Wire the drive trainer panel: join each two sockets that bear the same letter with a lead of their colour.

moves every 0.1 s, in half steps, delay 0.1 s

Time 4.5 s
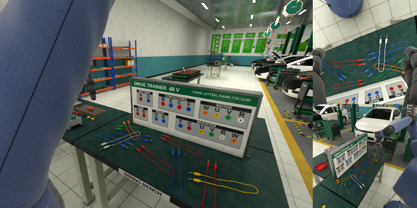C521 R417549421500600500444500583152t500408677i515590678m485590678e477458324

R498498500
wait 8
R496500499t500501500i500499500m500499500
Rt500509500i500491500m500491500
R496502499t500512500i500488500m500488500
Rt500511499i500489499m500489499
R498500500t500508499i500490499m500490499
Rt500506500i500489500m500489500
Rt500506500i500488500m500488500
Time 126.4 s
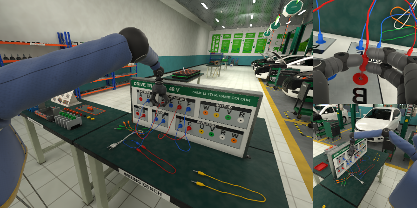C521 R508598502505599510409500542005t500485659i515512660m485512661e477496387

R510498522
R511498525t500517489i500488493m500484491
R511498525t500519488i500486492m500482490
R513498525t500520486i500485491m500481489
R511498525t500520486
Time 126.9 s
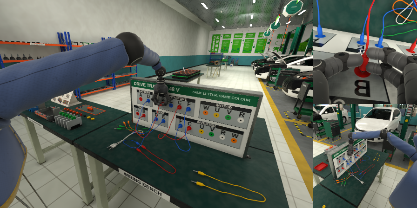C521 R511598507505599510409500542004t500485659i515512660m485513661e473499393

R510498520
Ri500485492
hold
R509498516
hold
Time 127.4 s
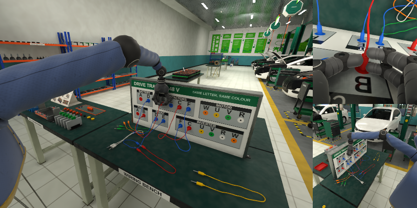C521 R512598509505599510409500542004t500485659i515512659m485513661e470502397

R507498516
R502498509t500514490i500491495m500487492
R498498502500500500500t500501496i500502499m500500497
R498498500t500492500i500510501m500509499
R496494499t500490500i500511502m500510499
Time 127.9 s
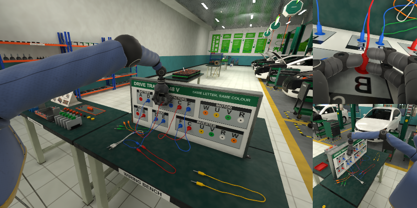C521 R512598509505599510409500542009t500483658i515515658m485514659e472501396

R491488494t500490501i500511502m500511501
R484484487t500496500i500504501m500510501
R477480473500502500500
R471478460500508500500t500501500i500499500m500500501
R463478448500520500500m500497500
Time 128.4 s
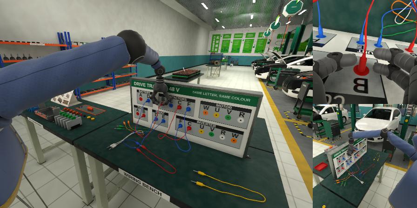C521 R509595504506599511410500544027t500475658i515523660m485526660e477495387

R453484440500532500500e531472445
R443500438500546500500e525470448
R437514439502560500500m500499500e527490454
R434536442500568500500e531522469
R437556447500572500500e527540485
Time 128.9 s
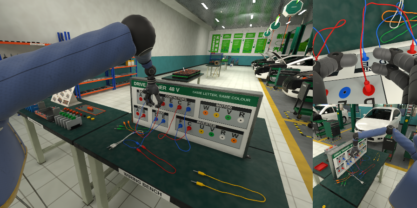C521 R496595489511599509435500576025t500476659i515523660m485523660e484489374

R438570455500574500500e522550500
R440574462500574498500e513554515
R443578466498574498500e495530527
R445580471498572498500e476504538
R450580476498572498500e469496545
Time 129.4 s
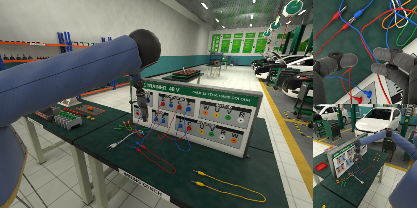C521 R480618476516599499505500600025t500476659i515523660m485523660e486498376

R454584475498574498500e479526545
R458590477498570498500e495560538
R461596480500560498500e504580531
R471588484500540500500e506574524
R478574488500520500500
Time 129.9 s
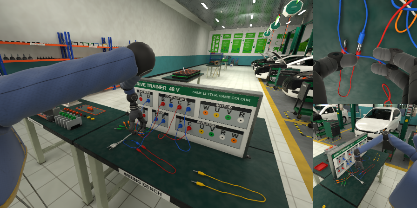C521 R470640471515598490557500582025t500476659i515523660m485523660e484507384

R487552493
R492534498
R496516499
R496504499
hold
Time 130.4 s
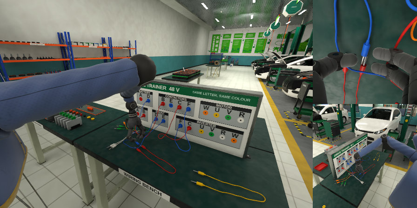C521 R468652470514598489561500579025t500476659i515523660m485523660e485518386

hold
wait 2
R497506506498504500500
R496516509498508500500
R496524509500508498500
R497524506500506498500
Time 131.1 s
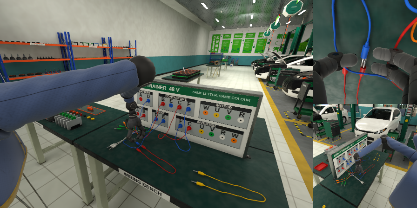C521 R468654471514598488564500577025t500476659i515523660m485523660e484521388

R497524504
R498520502t500504500i500496500m500496500
R496518499t500505500i500495500m500495500e496514507
R496516499i500495500m500495500e497510506
R496512499t500503500i500495500m500495500
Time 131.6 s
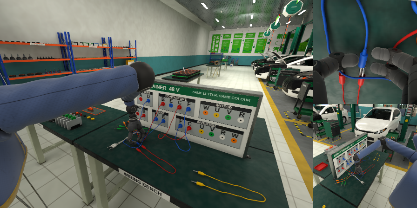C521 R468660471515598488565500576018t500480658i515519660m485521660e483524390

R498510500t500503500i500495500m500494500
Rt500503500i500496501
Rt500503500i500496501m500494499
Rt500498500i500502502m500494500
Rm500498500
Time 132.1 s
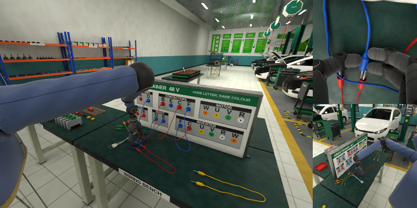C521 R468661472514598489565499576009t500483659i515513658m485515660e483525390

Rt500507496i500496499m500495497
Rt500515492i500490496m500490493
Rt500520488i500486494m500485491
Ri500486494m500485491
R496496499t500518488
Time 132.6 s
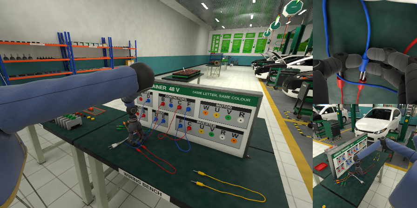C521 R468662472514598489565499576005t500484658i515512657m485512660e483525390

R496488501m500484491
R495476505t500518488
R495466505t500516491i500489495m500487493
R495454505t500514492i500491496m500488494
R496442507i500490496e497468495
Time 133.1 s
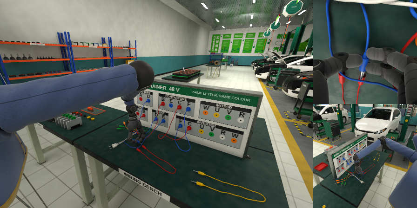C521 R467658472514598488565500576005t500485658i515512658m485512660e483523390

R504424509e493454496
R514408511500500500500e489436494
R529398510500482500500e489418484
R544400507500456502500e493416472
R554410505500434502500t500516491i500488494m500486493e501426462
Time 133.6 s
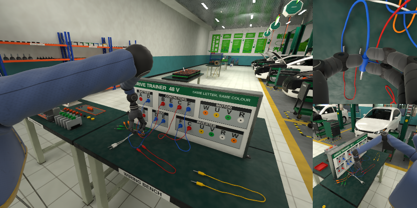C521 R472634475516598490557499582005t500485658i515512659m485512660e481502385

R557422501500420502500t500518489i500487493m500484491e505430454
R559434501500414502500t500519487i500485492m500483490e507440453
R563438502499412504500t500520487m500482490e510448449
R565442503499412504500e507452453
R569444503500412502500e504456458
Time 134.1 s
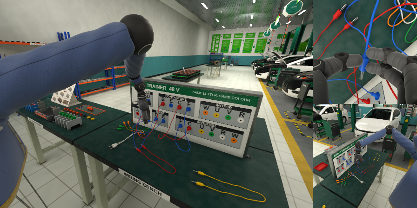C521 R487616476516599501492500600004t500485659i515511659m485513660e482487374

R568446507500414502500e500464467
R567450511500416502500e498474479
R568456519500420502500e491482494
R566460525500426500500e486488511
R559466532500444500500e491510523
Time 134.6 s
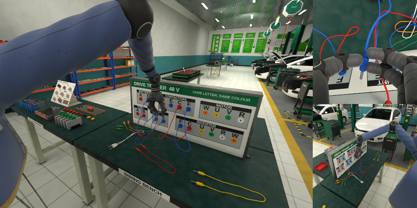C521 R506603478509599510423500564004t500485659i515512659m485513661e481476366

R550476536500466500500e504538529
R537488532500484498500e510550531
R520494524e507540528
R507496516t500517489i500487493m500484491e502526521
Rt500514491i500489495m500486493e502516513
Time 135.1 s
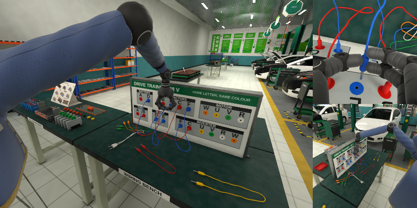C521 R519598487505599512408500538004t500485659i515512659m485513661e481483372

hold
hold
hold
R502496509498502502500
R507494516496506501500e490532539
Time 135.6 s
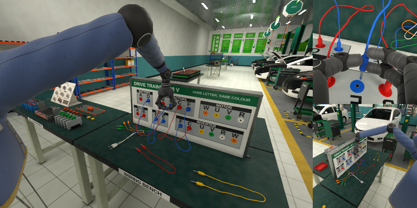C521 R519598487505599512408500538005t500485659i515512660m485512661e481483372

R510496522496506501500e491542543
R512496523e489536545
R511498518498502500500
R507502516
R507500518
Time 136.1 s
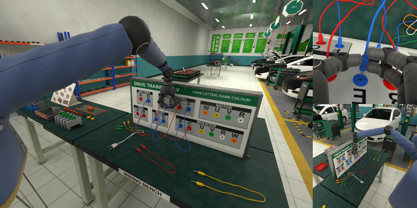C521 R523598493504599509409500542005t500485659i515512660m485512661e478490382

R508498520e487534536
R512498523e486542540
R511498525t500516490i500488493m500485492e483542544
R511498525t500518489i500486493m500484491
R513498527t500519487i500485491m500482490
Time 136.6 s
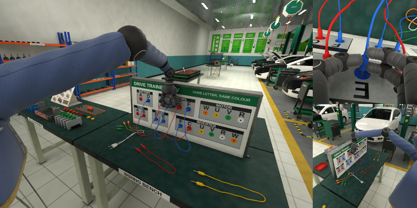C521 R526598497504600509409500542005t500485659i515512660m485513661e476495388

R511498525t500520486i500484491m500481489
R508498520
R509496518
R509498518
hold
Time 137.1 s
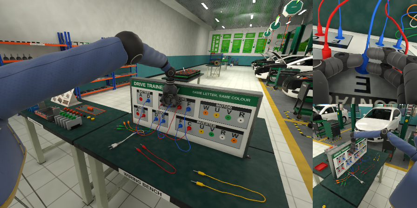C521 R527598500504599509409500542004t500485659i515511659m485513661e473499393

hold
hold
hold
R502498509m500482489
R498498502500500500500t500513491i500491495m500489493
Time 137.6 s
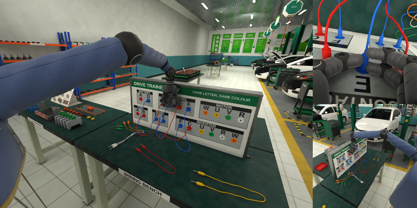C521 R527598500504599509409500542004t500485659i515511659m485513661e473499393

R496498501t500499498i500503499m500501497
R496496501t500491501i500511501m500509499
R493490495t500490501i500512502m500511500
R487484485t500491501m500511501
R482476468t500497500i500503501m500508501
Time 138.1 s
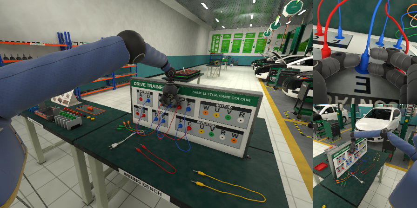C521 R527598500504599509409500542018t500478659i515520660m485518659e475497390

R477472453498496500500t500500499m500501500
R483466431500490500500
R488468414500482502500m500498500
R505478393502466502500
R517490383502452502500m500499500e545462387
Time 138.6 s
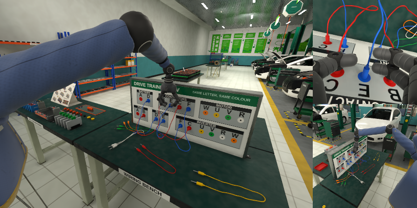C521 R524591485505599510407501536025t500475658i515523661m485524660e483485371

R532504380502446500500e540470392
R539518385502444500500e544500401
R548532391502442502500e549528408
R553540396502442502500e549546416
R554550401502444502500e545554425
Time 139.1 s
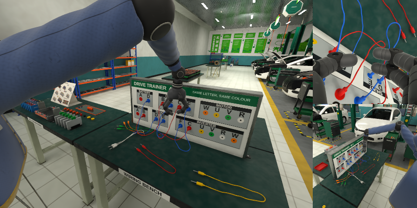C521 R533594454499599513401501486025t500475658i515523661m485523660e496480340

R553556405502444502500e541558437
R553560408502442500500e537562448
R552566412502442500500e532564461
R551572416502442502500e528568471
R550574420502444502500e526570483
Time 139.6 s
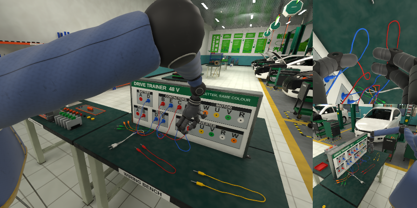C521 R549610428490599512422500437025t500475658i515523661m485523660e506495321

R550582424500444500500e522570492
R547588428500446500500e520578500
R541592435500458500500e516570503
R536592440500472500500e514570501
R527580454500484500500e514576501
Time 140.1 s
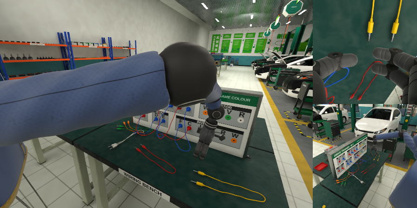C521 R562634407483598507461499408025t500475658i515523661m485523660e512512317

R516568471
R507548485
R501526494
R498510500
hold
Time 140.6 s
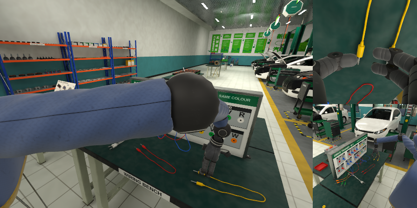C521 R567651400482598505468499405025t500475658i515523661m485523660e514525316

hold
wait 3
R496494501
hold
hold
hold
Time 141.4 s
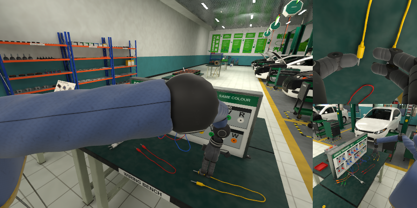C521 R567651400482598505468500405025t500475658i515523661m485523660e514525316

R496496499
R494496499 B501500500
R491496496 B503500500
R489498496 B505500500
R487498493 B506500500
R485498491 B507500500
R482496490 B509500500
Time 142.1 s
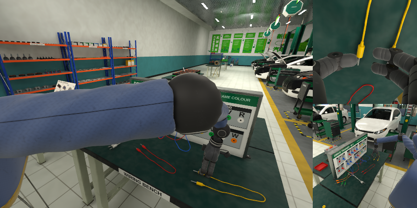C521 R567651400482598505468499405025t500475658i515523661m485523660e516524314

R480496490 B511500500
R478496488 B512500500
R476498485 B512500500
R474498485 B513500500
R471496484 B515500500
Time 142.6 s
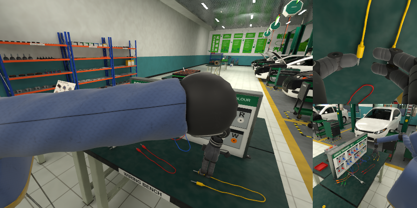C521 R567651400483598505468500405025t500475658i515523661m485523660e521524311

R472496484 B516500500
R472498484 B516500500
R471496484 B516500500
R469494482 B516500500
R469494482 B516500500
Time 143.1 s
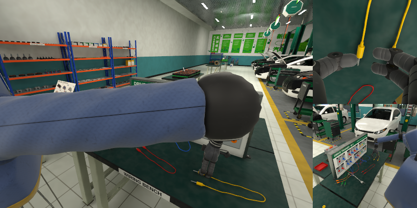C521 R567651400483598505468500405025t500475658i515523661m485523660e528523308

R469496482 B517500500
R471498482 B517500500
R472500484 B516500500
R471498482 B515500500
R471496484 B515500500
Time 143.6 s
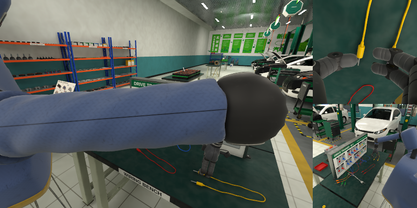C521 R567651400483598506468500405025t500475658i515523661m485523660e535523304

R472496484e498498487 B514500500
R476496485 B513500500
R478496488 B513500500
R480496490 B512500500
R482498490 B510500500
